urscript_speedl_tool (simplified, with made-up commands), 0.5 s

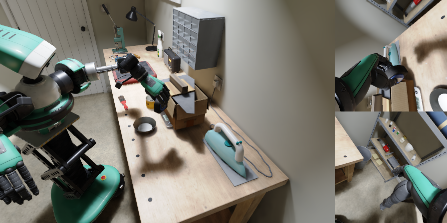R -382 444 281, -1 100 0, 71 0 -71, 96, tips 15 -12 123, 21 106 124, 4 106 125, -13 107 122, -28 104 102. L -37 486 706, 28 92 29, -74 1 68, 26, tips 16 -27 124, 21 -69 125, 4 -67 125, -12 -65 122, -27 -66 109. Camera 749, 0 61 79, 100 0 0

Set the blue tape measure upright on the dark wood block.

right: speedl(in_tool([0.000, 0.000, 0.000, 0.00, 0.00, 0.00]), a=5)
right: rq_move(0)
right: set_thumb([0.000, 0.000, 0.000])
right: set_index([0.000, 0.000, 0.000])
right: set_middle([0.000, 0.000, 0.000])
right: set_ring([0.000, 0.000, 0.000])
right: set_little([0.000, 0.000, 0.000])
left: speedl(in_tool([-0.126, 0.038, -0.086, -0.27, -0.01, -0.63]), a=5)
left: rq_move(224)
left: set_thumb([0.000, 0.000, 0.000])
left: set_index([0.000, 0.000, 0.000])
left: set_middle([0.000, 0.000, 0.000])
left: set_ring([0.000, 0.000, 0.000])
left: set_little([0.000, 0.000, 0.000])
